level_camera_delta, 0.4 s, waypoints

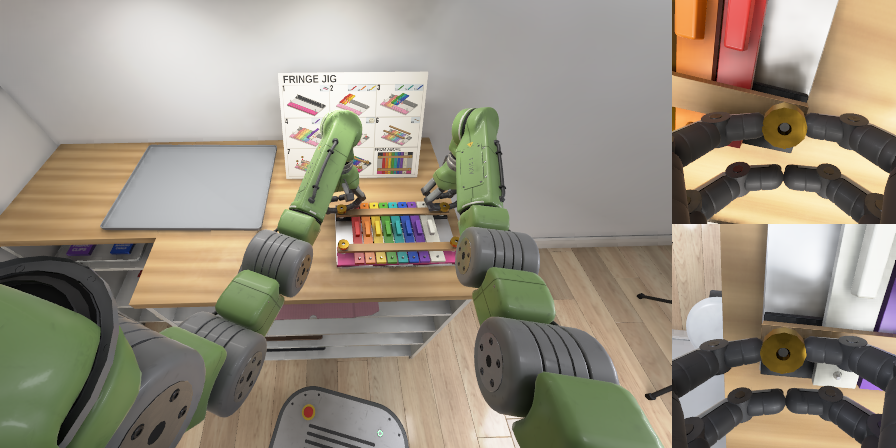R 296 621 524, 0 100 0, -99 0 -16, 21, tips 18 -19 131, 18 19 130, -18 8 126, -18 -7 126. L 10 620 516, 0 100 0, -97 0 -24, 21, tips 19 18 130, 18 -18 130, -18 -8 126, -18 8 126. Base. Camera 658, 0 81 59, 100 0 0

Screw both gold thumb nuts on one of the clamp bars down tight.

R516500495500612499485t500507497i500491497m500502501r500498501 L516500497500606500485t499494497i500510495m500500500r500500500 B500500500
